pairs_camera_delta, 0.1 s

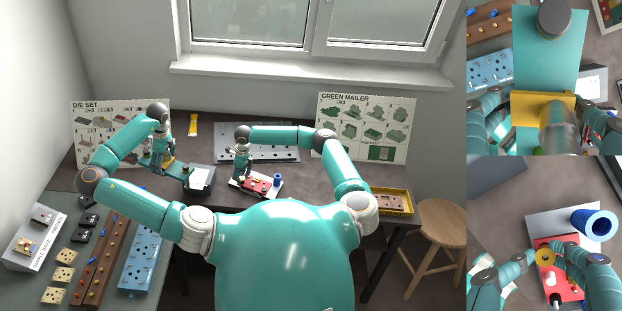R 34 92 1586, -2 72 69, 56 -56 60, 17, tips 0 -19 145, 12 14 146, -12 17 147. L -245 33 1389, 0 72 70, 44 -62 65, 65, tips 0 41 145, 12 -41 146, -12 -41 146. Base. Camera 1979, 1 -72 -69

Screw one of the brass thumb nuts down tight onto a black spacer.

R: position x=+2 y=-1 z=-1 rotation rx=+0.0 ry=+20.8 rz=+19.5 grip=-15 thumb thumb_x=+0 thumb_y=+16 thumb_z=-7 index index_x=+0 index_y=-10 index_z=-4 middle middle_x=+0 middle_y=-16 middle_z=-6 | L: position x=+1 y=-3 z=-4 rotation rx=+0.1 ry=+0.0 rz=+0.0 grip=-15 thumb thumb_x=+0 thumb_y=-46 thumb_z=-18 index index_x=+0 index_y=+40 index_z=-11 middle middle_x=+0 middle_y=+41 middle_z=-13 | base forward=+0 left=+0 turn_left=+0.0
